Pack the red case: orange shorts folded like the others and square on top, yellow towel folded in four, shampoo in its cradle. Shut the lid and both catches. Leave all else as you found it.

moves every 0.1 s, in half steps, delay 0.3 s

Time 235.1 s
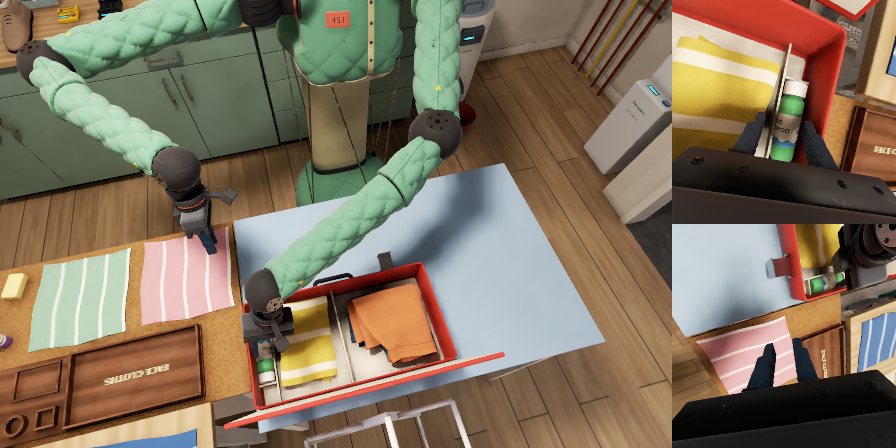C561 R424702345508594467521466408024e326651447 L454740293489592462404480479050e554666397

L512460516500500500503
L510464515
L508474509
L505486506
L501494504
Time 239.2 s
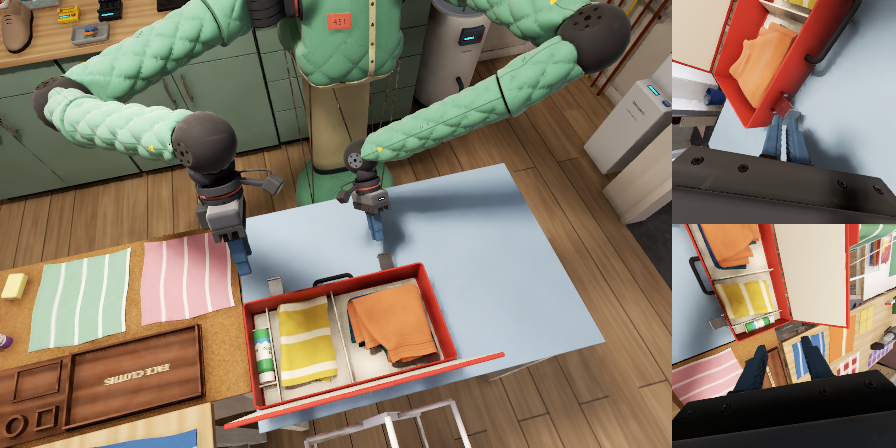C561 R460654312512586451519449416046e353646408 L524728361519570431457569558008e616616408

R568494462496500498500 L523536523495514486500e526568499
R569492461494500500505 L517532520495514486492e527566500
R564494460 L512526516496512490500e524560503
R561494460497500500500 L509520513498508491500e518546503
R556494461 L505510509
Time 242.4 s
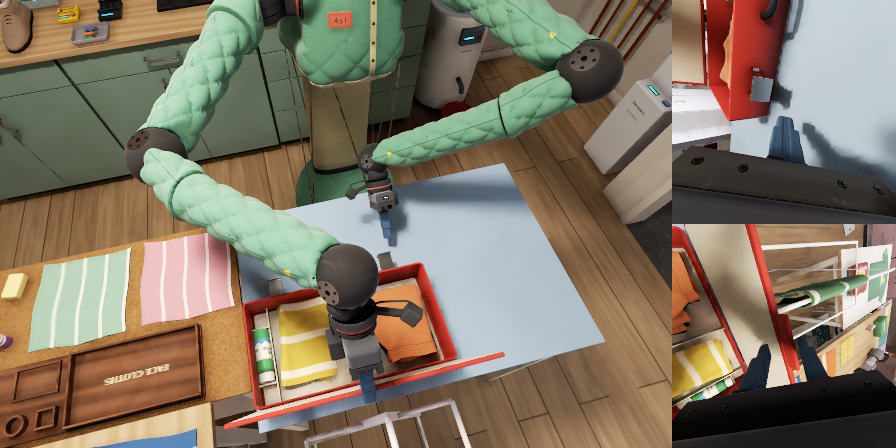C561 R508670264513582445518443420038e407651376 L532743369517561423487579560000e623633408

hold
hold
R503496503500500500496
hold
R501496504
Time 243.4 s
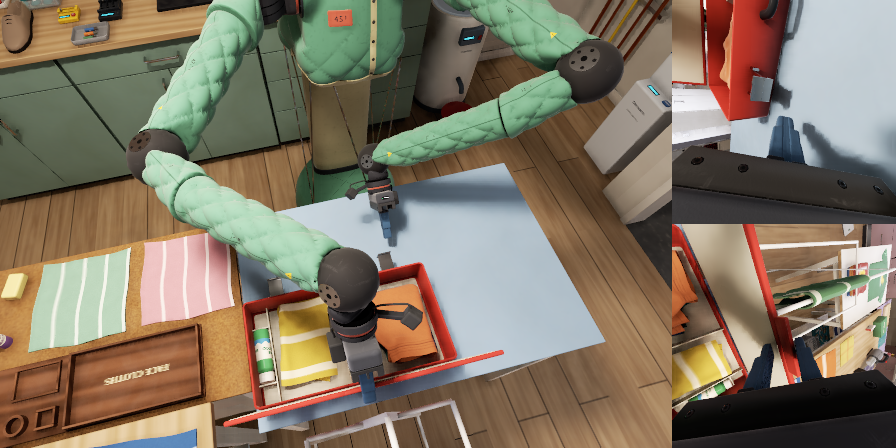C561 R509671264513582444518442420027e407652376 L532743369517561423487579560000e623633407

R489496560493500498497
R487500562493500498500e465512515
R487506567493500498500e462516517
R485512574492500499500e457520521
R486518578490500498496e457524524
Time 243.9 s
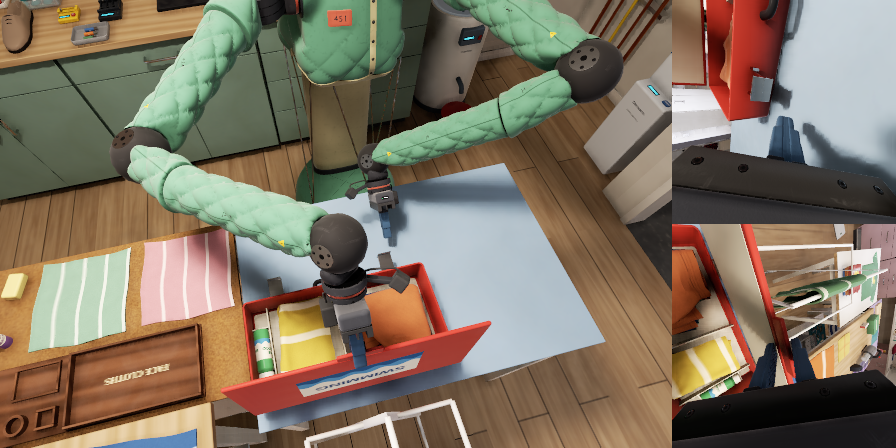C561 R506671278514578439517438424021e397654380 L532743369517561423487579560000e623633407

R485522577490500498500e460526524
R486528576490500498500e457526527
R487534573490500498500
R487536570489500496500
R487542567489500496500
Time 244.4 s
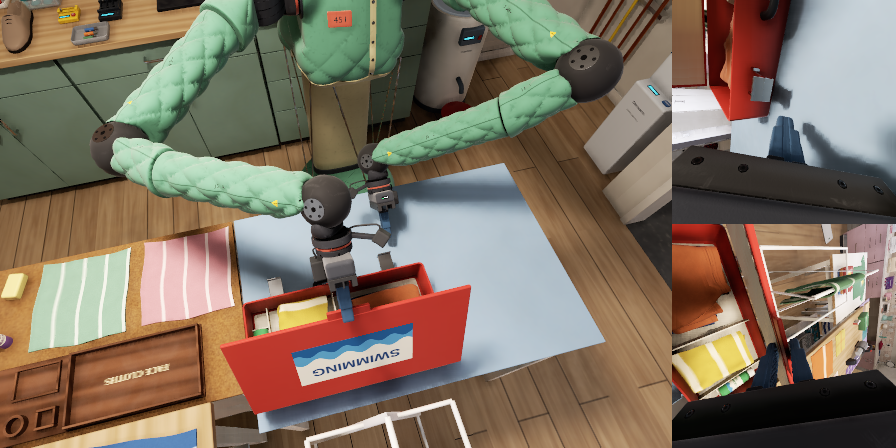C561 R501676297515572432516431430017e382658387 L531743369517561423487579560000e623633408

R489544563487500498500
R491542556487500498500
R491540548489500499500
R493544543490500498500
R494544539489500496500
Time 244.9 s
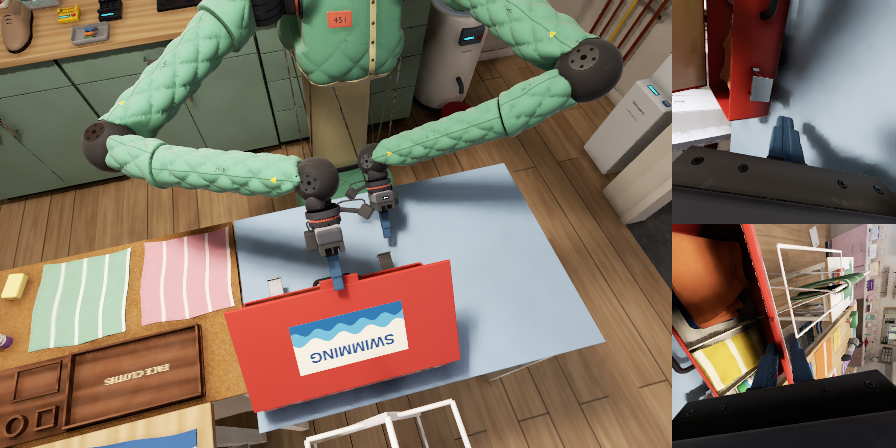C561 R497688315517564425514423438018e370666396 L532743369517561423487579560000e623633408

R495538534490500498500
R495534528492498499500e491518514
R497524521494498500500
R499516514496500498500
R502506509
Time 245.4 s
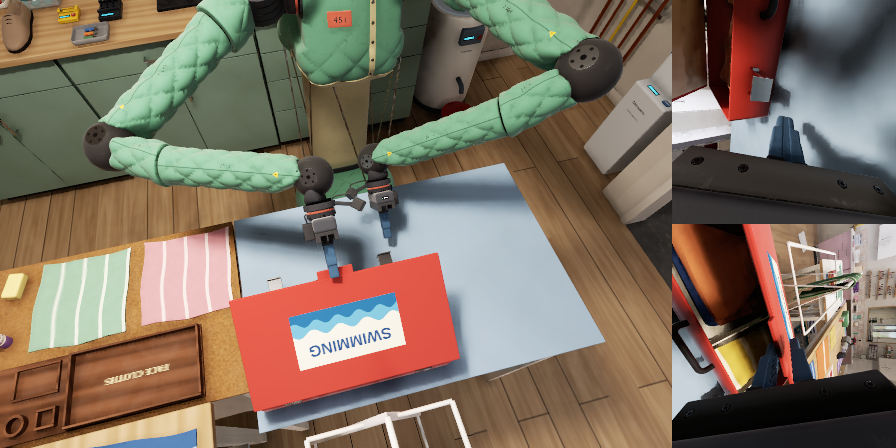C561 R495699325518556419512417446018e364673402 L532743369517561423487579560000e623634408

R501500504
hold
hold
R501506507497500500500
R499520514494500500500
R497534518493500498500
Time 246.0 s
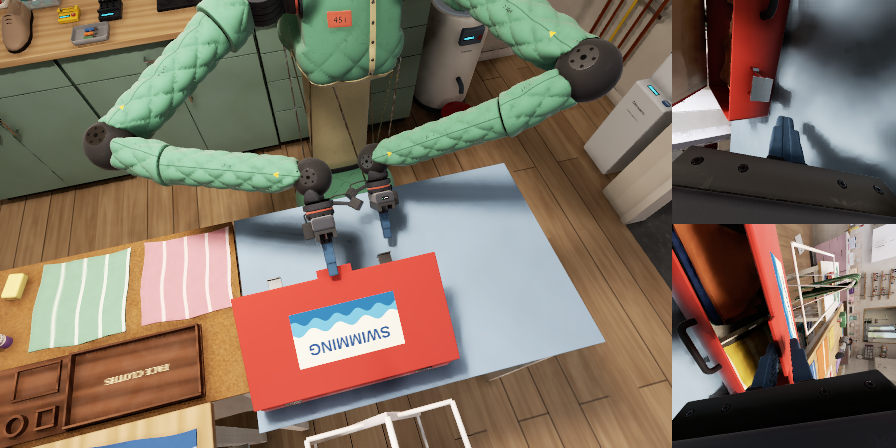C561 R495703327519554418511416448018e362675404 L532743369517561423487579560000e623634408

R497542521492500499500
R498544523492500499500
R498544523490500498500
R497544518490500498500
R499542514490500498500e501526510
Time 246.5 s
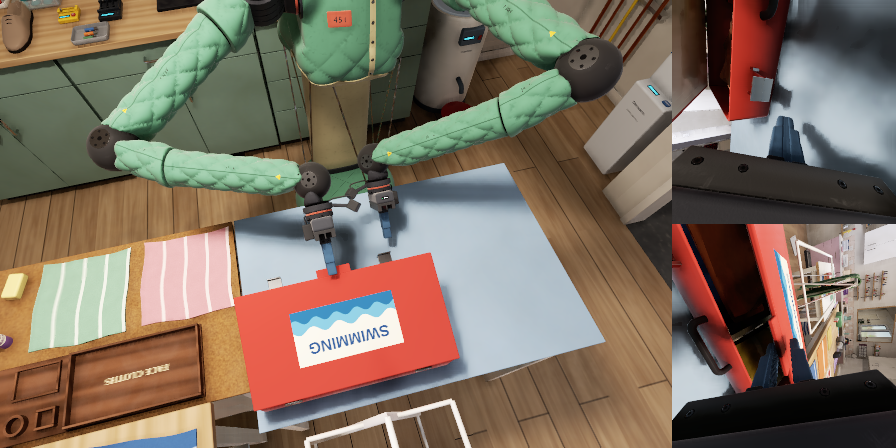C561 R494711331519549415511413452018e361680407 L531743369517561423487579560000e623634408

R501538513493500498500
R501534510494500500500
R501528507494500500500
R501524504494500500500
R501520504496500498500
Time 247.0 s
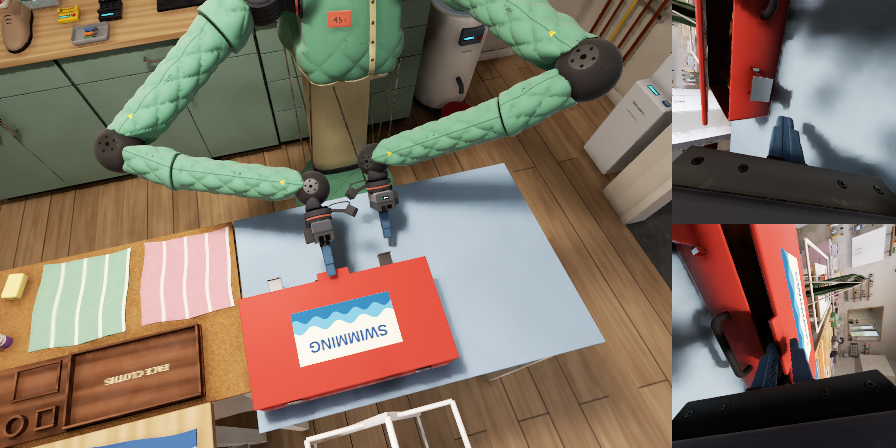C561 R493724334520542412509409459018e360687411 L532743369517561423487579560000e623634408

R501516504496500498500
R501512504
R501510504
R501506502
R501502502
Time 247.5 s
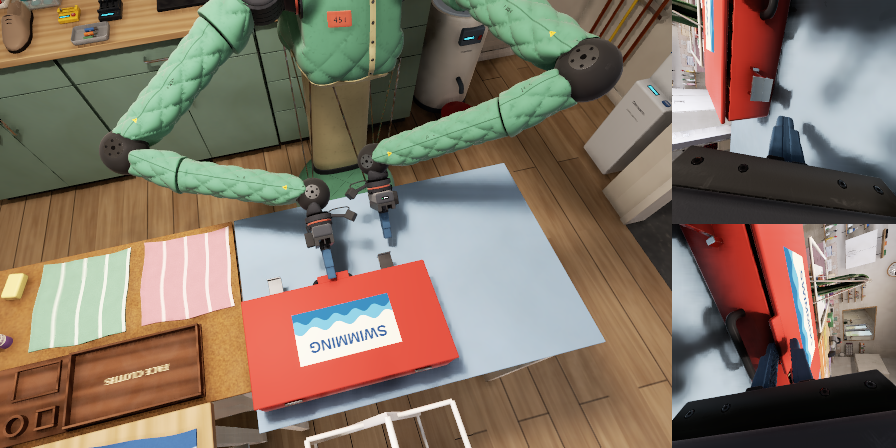C561 R493730335521538410508408463018e360692413 L532743369517561423487579560000e623634408

hold
R501498504
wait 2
R499492511
R496484522
R495480531
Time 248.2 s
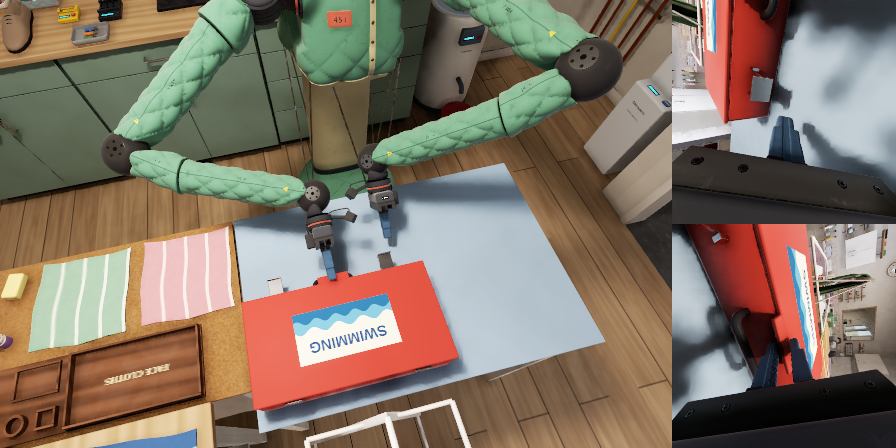C561 R493732335521538410508407463017e360693413 L532743369517561423487579560000e623634408

R495482536e493492504
R493484538e493492504
R491488535500500500495e491496508
R482496534503500500500e483494514
R468504530504500502492
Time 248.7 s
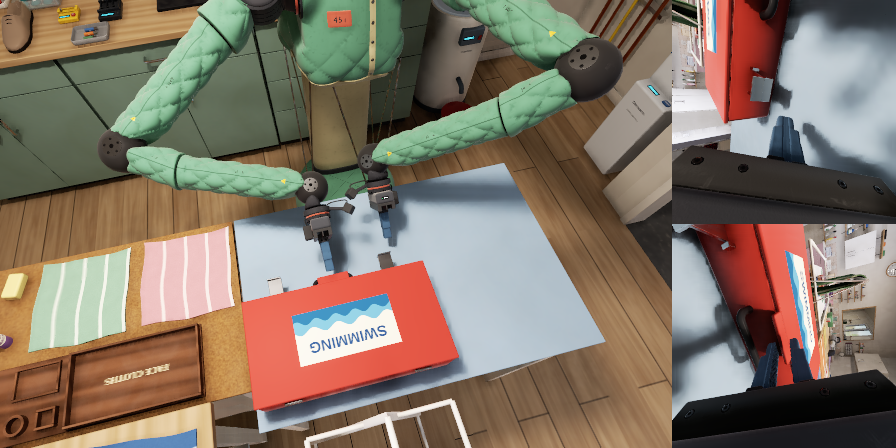C561 R492729341521538410508407463017e358691415 L531743369517561423487579560000e623634408

R450512528510500502500
R438518523514500504500
R435518514514500504500 L500498500
R439520506514500504500 L496500498
R442524497513500502500 L490502495
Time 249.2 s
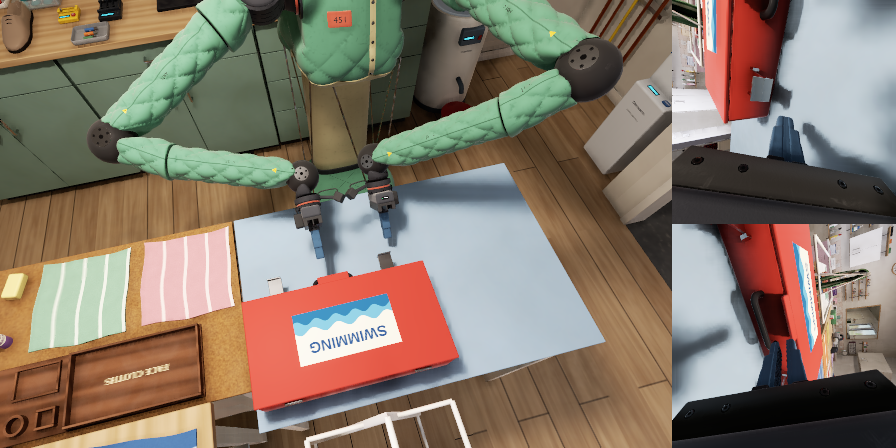C561 R484730349520542411509409459009e351688421 L531743369517561423487579560000e623634408

R445526492511500504503e473468524 L488504492
R445528489511500504503 L486506491
R447528491513500502491 L485506489
R451532492513500502500 L485506486
R455530491510500502500 L487506485
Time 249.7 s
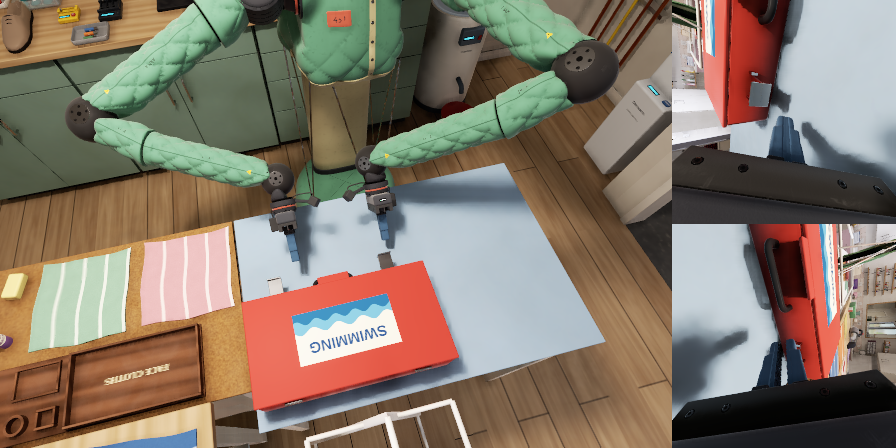C561 R467737350519553417512415448009e340679431 L530744368517561423487579560000e621635407

R468524494505500503500 L492506485
R479518492504500502500 L497506484
R496514483 L503506476e492508497
R506510471 L508508469e492504497
R511506467 L509506468e496508498
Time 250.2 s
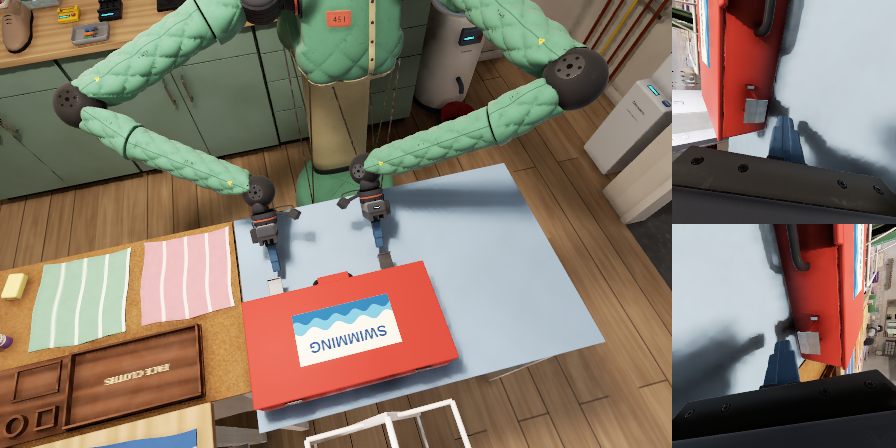C561 R454745346518561423513421441000e334674437 L526746363517561423487579560000e618637405

R511502470 L509504471e511526504
R505492482 L507494483e517534507
R503484497497500500500 L505486496497500500500e517530507
R500476503494500500500 L501476502494500500500
R501476502494500500500 L501476502493500498500
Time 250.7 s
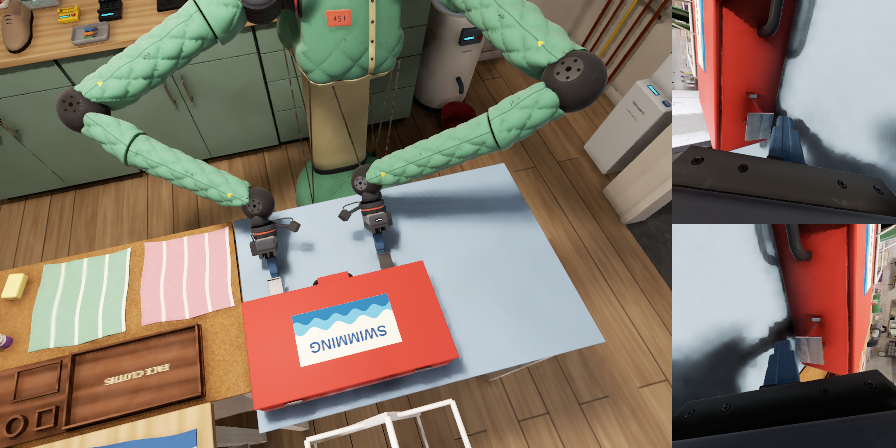C561 R455749339518562423513421440000e337675434 L527748355517561423487579560000e619639405

R503474497493500498500 L500472497493500498500
R503478495493500498500 L502480496494500500500
R503480492493500498500 L503480492493500498500
R505480490493500498500 L505480490493500498500
R505482490492500499500 L503482492492500499500
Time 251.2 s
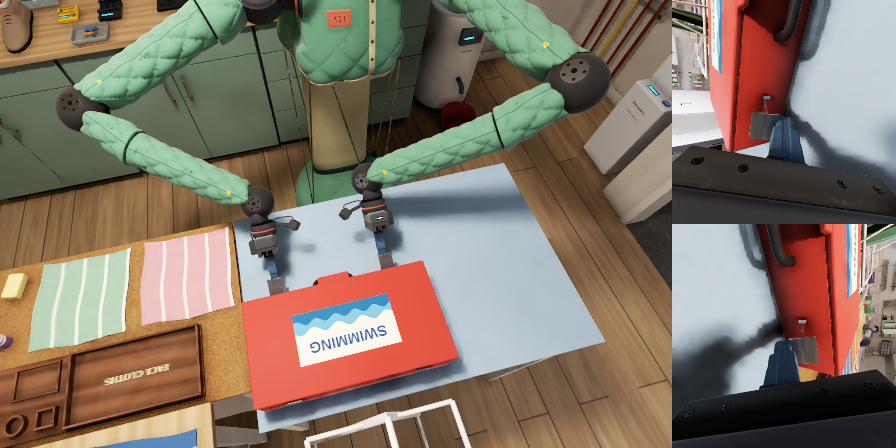C561 R455744338518558421513419443000e337675434 L527744354518558421487581557000e622641407

R505482490492500499500 L503484492490500498500
R505484490490500498500 L504486489490500498500
R504488489490500498500 L504488489490500498500
R504490489490500498500 L505490490490500498500e490500495
R505488490490500498500 L505490490490500498500e488502495
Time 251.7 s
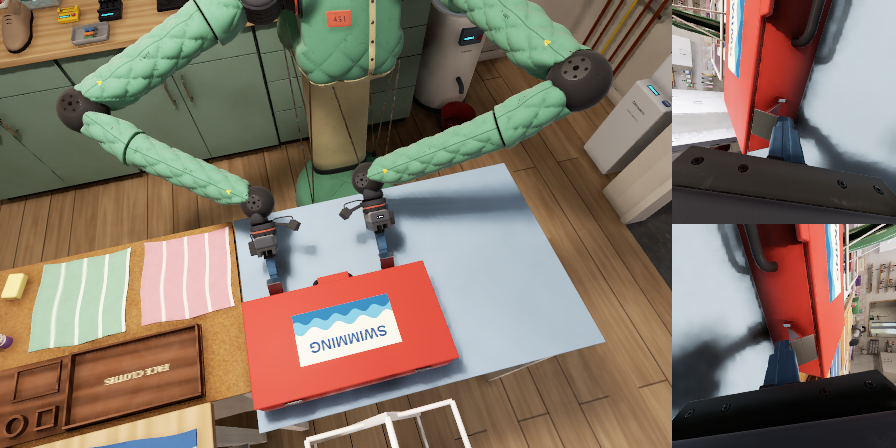C561 R456739335519552417512415449000e337675434 L528739351519552417489585551000e621639407

R505490493490500498500e506508492 L503490492490500498500e488504495
R503494495490500498500 L503492495490500498500
hold
hold
L501498502
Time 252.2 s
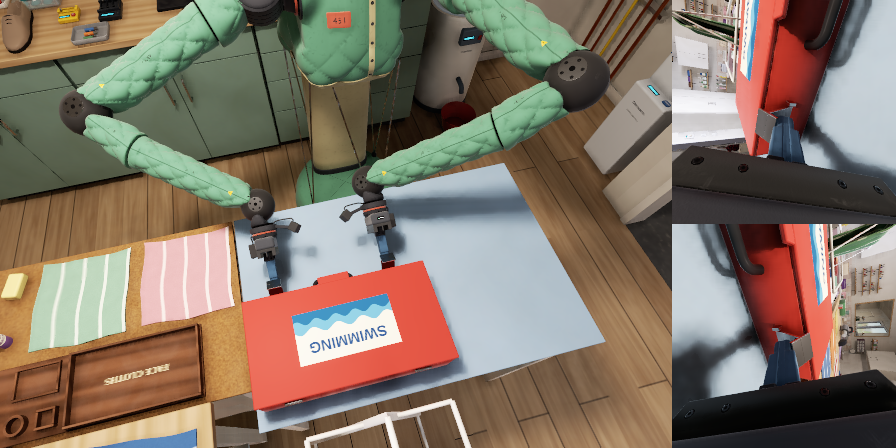C561 R456738332520545413510411456000e337677434 L529738348520544412490590543000e620639406

hold
hold
R501496502
hold
R500496500
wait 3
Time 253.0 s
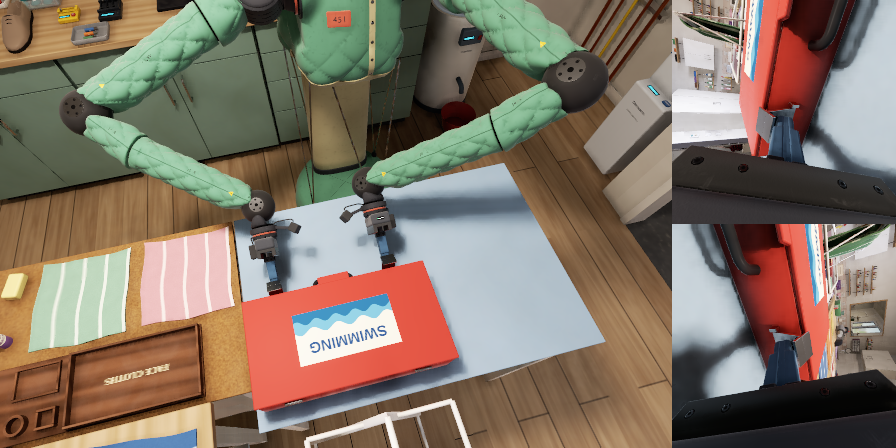C561 R456737331520542412509409459000e337677434 L529737347520542411491591541000e619639406

R503494500497500500500 L502494499497500500500
R503492497493500498500 L503494495493500498500
R505494496492500499500 L503494495493500498500
R505494496493500498500 L503494495492500499500
R503492495493500498500 L503494495493500498500e499516498
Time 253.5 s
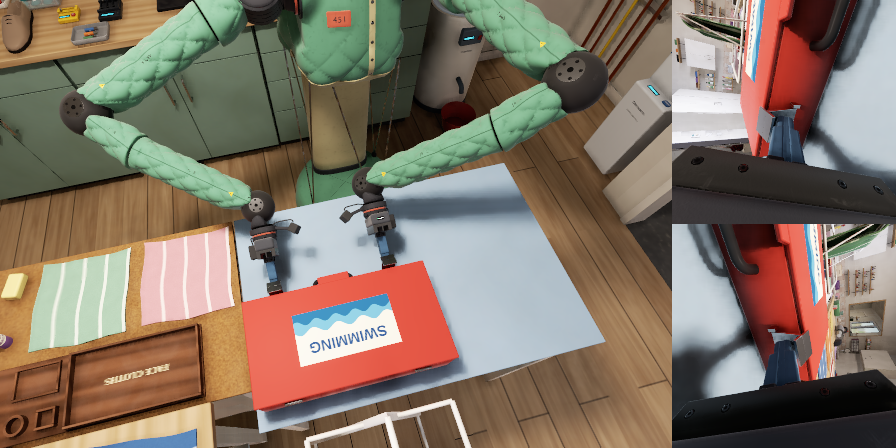C561 R456737330520541411509409460000e338677434 L529737346520541411491591540000e619639406

R502494496 L503496497496500498500e507528502
R503496497497500500500 L503496497497500500500e511532504
R503494497497500500500e508508493 L503496497497500500500e510530505
R502496499497500500500e508510493 L503496497497500500500e504522502
R502496499 L503496497
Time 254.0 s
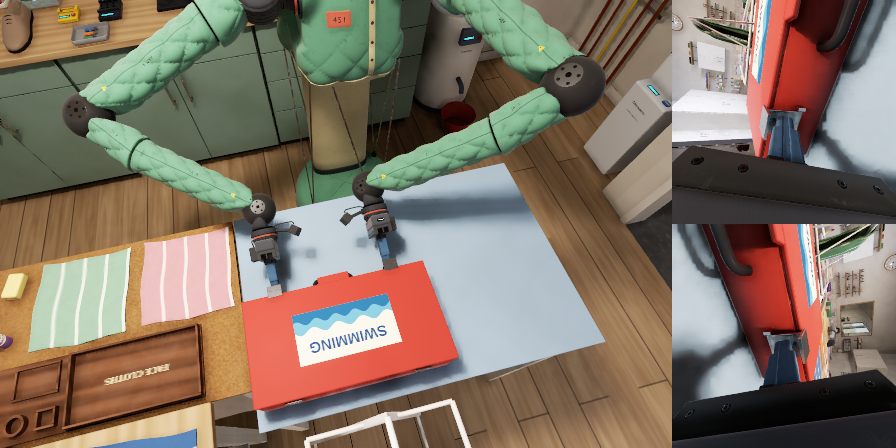C561 R457736328521536409508407465000e338679434 L529736345520536409492593535000e620642406

hold
R502496499 L503498497
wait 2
R500498506 L502498506
R498498515 L499498514
R497498527 L497498524
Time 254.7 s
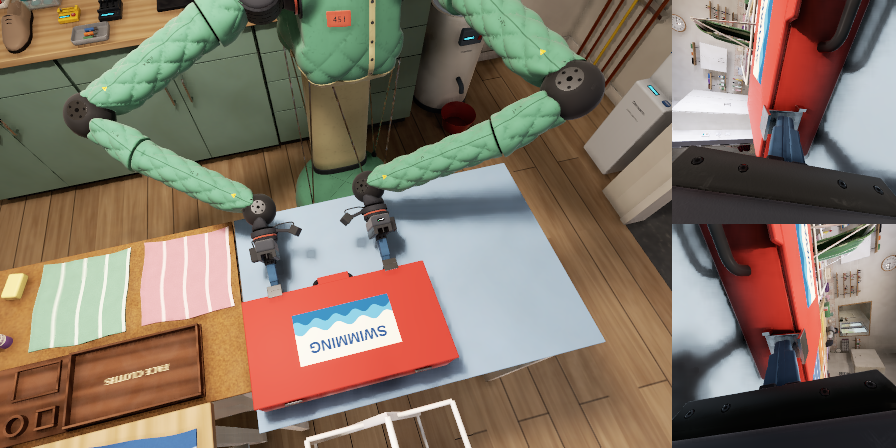C561 R457736328521535409508406466000e338680434 L529736344520534408493594534000e622646407

R494496532500500500515 L494496532500500500515
R492492536 L495494536e495502497
R489488536503500500530 L496490538503500500530
R488484537507500502500 L499484541507500502500
R485478537510500502518 L503478543510500502516
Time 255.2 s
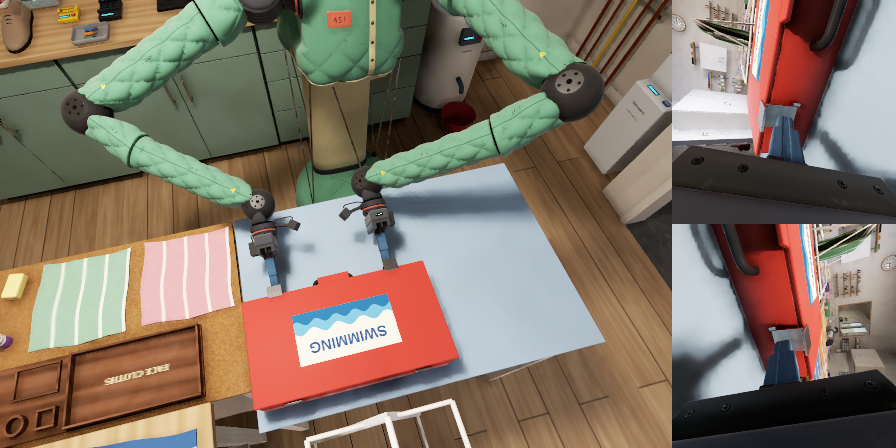C561 R456736333521535409508406466000e337679436 L528736349520535408492594534000e622647407

R486474539511500504500 L503476543511500504500
R483472536511500504512 L503474540511500504512
R484470533513500502500 L503470537513500502500
R484468530513500502513 L503466534513500502513e511470506
R482462529514500504500 L506462534513500502500
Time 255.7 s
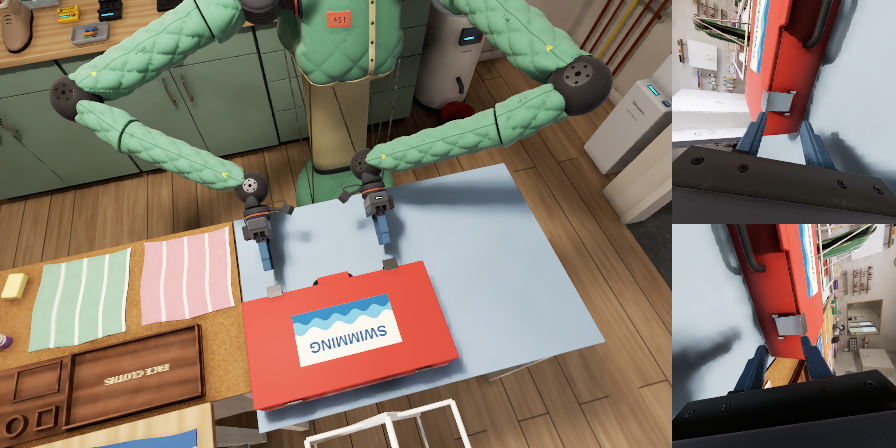C561 R452732343520542412509409459056e332673442 L528732360519542411491591541056e625644408

R482458529514500504514 L509460535514500504514
R482454529514500504500 L509456535514500504500
R483452526514500504513 L509454532514500504513
R483454523514500504500 L508456530514498504500e516466512
R486460520513500502513 L508458525513498502513e516468512
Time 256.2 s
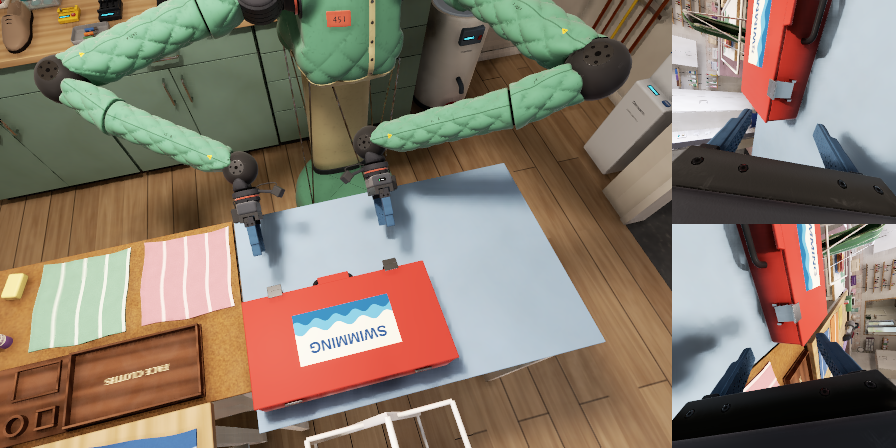C561 R446723351519553418512415448085e326663448 L529722369518553417489585552085e631637411

R488464516513500502500 L506464522511500501500e519476513
R491472514510500502500 L506474516510500502500e515484511
R495480507 L505482509
hold
hold
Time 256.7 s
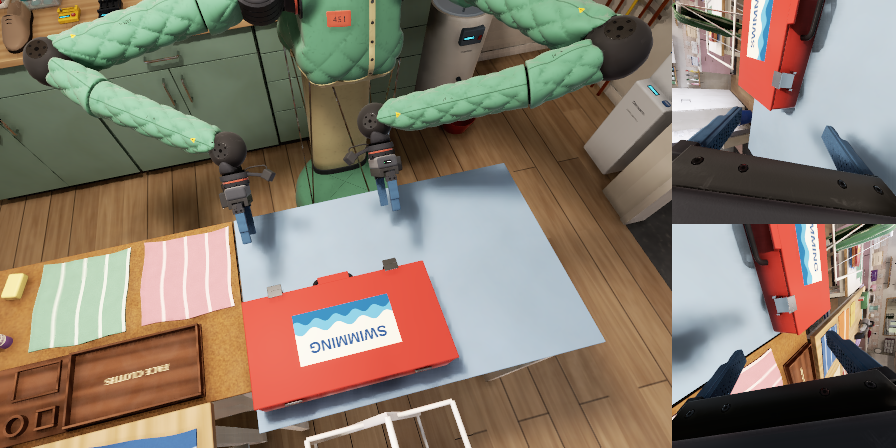C561 R442712356517563425514423438110e323655455 L531712376517563424487578562110e637628416

hold
hold
hold
hold
hold
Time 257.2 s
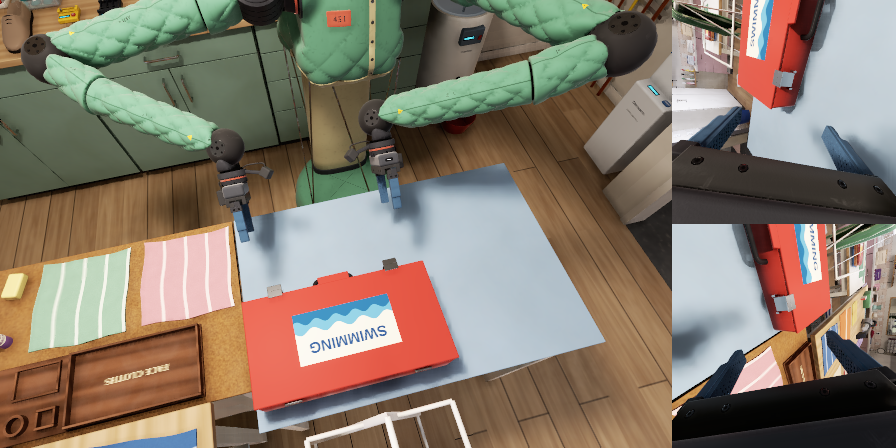C561 R442711356517564425514423437110e323654456 L531711376517564425486577563110e638627417

hold
hold
hold
hold
hold
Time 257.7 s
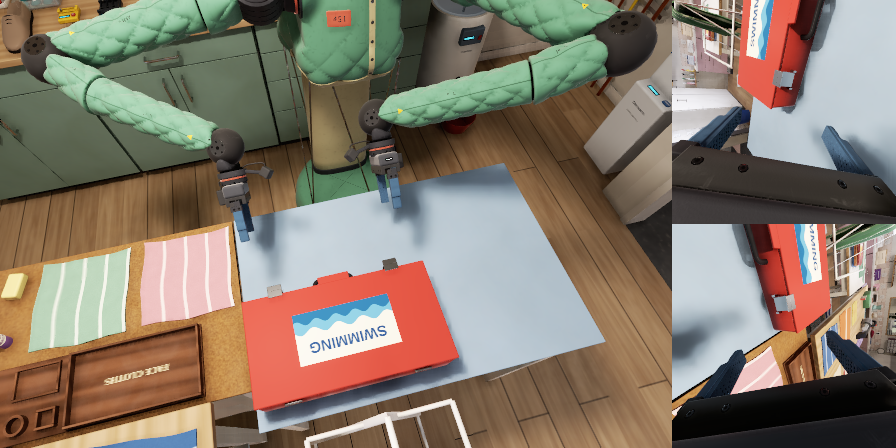C561 R442711356517564425514423437110e323654456 L531711376517564425486577563110e638627417

hold
hold
hold
hold
hold
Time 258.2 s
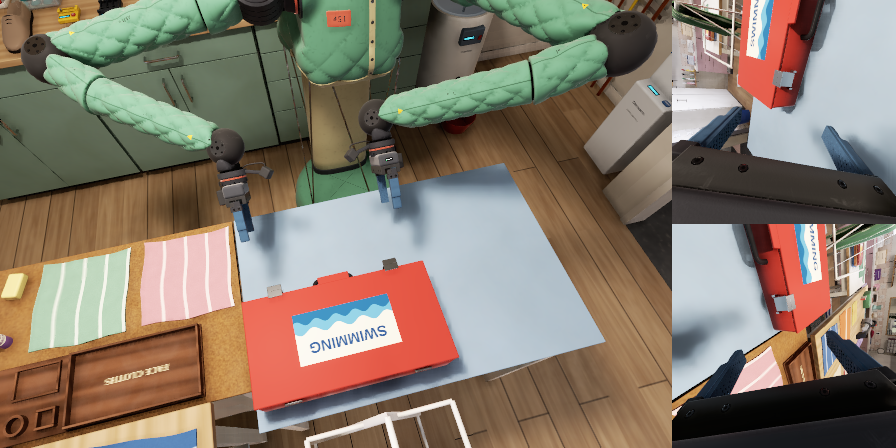C561 R442711356517564425514423437110e323654456 L531711376517564425486577563110e638627417

done
